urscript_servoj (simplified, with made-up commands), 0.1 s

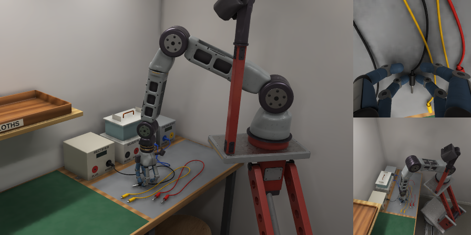R joints -68 61 110 6 8 -140, 347 456 15, -1 2 -100, -93 -37 0, 30, tips 18 -23 131, 18 23 131, -18 15 147, -18 -14 147. Torso joints 581. Base. Camera -1076 689 861, 91 -23 -35, -23 -97 5
servoj([-1.1787, 1.0702, 1.9146, 0.1058, 0.1448, -2.4493])
rq_move(195)
set_thumb([0.018, -0.023, 0.131])
set_index([0.018, 0.023, 0.131])
set_middle([-0.018, 0.015, 0.147])
set_ring([-0.018, -0.014, 0.147])
set_torso([0.581])
set_base([0.000, 0.000, 0.0000])

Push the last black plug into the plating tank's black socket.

servoj([-1.1841, 1.0947, 1.8971, 0.0567, 0.1480, -2.3961])
set_index([0.018, 0.022, 0.130])
set_middle([-0.018, -0.004, 0.139])
set_ring([-0.018, 0.004, 0.139])
set_base([0.000, 0.000, -0.0002])
